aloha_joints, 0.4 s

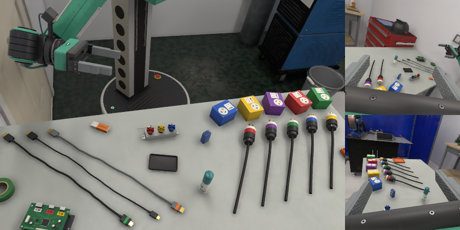R joints -18 40 65 109 119 -79 112, 391 -586 303, 81 59 -7, 58 -75 32, 110. L joints 53 38 -31 110 -75 49 -18, 602 71 409, 25 -97 -7, -95 -26 17, 110. Torso joints 624. Camera 823 -943 745, -36 56 -75, 76 64 11
[0.920, 0.658, -0.547, 1.914, -1.317, 0.852, -0.315, 1.00, -0.314, 0.691, 1.131, 1.896, 2.081, -1.374, 1.951, 1.00, 0.624]

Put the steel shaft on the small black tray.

[0.909, 0.657, -0.547, 1.914, -1.318, 0.848, -0.324, 1.00, -0.315, 0.684, 1.129, 1.894, 2.079, -1.377, 1.943, 1.00, 0.667]
